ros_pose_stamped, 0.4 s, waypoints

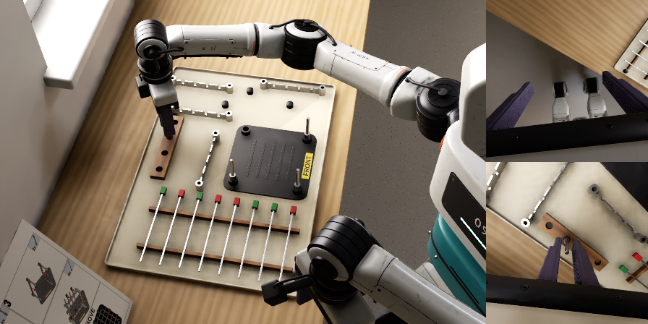R 455 -629 58, 0 0 -100, 13 99 0, 20. L 441 24 263, 0 0 -100, 0 -100 0, 128. Camera 704 362 1260, -24 -55 -80, -90 44 -4
right_pose: {position: {x: 0.4545, y: -0.6288, z: 0.0577}, orientation: {x: 0.065, y: 0.998, z: 0.000, w: 0.000}}
right_gripper: {position: 0.0203}
left_pose: {position: {x: 0.4410, y: 0.0239, z: 0.2630}, orientation: {x: 1.000, y: 0.001, z: 0.000, w: 0.000}}
left_gripper: {position: 0.1280}

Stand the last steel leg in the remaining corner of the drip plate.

right_pose: {position: {x: 0.4546, y: -0.6288, z: 0.0647}, orientation: {x: 0.065, y: 0.998, z: 0.000, w: 0.000}}
right_gripper: {position: 0.0000}
left_pose: {position: {x: 0.4410, y: 0.0238, z: 0.2630}, orientation: {x: 1.000, y: 0.001, z: 0.000, w: 0.000}}
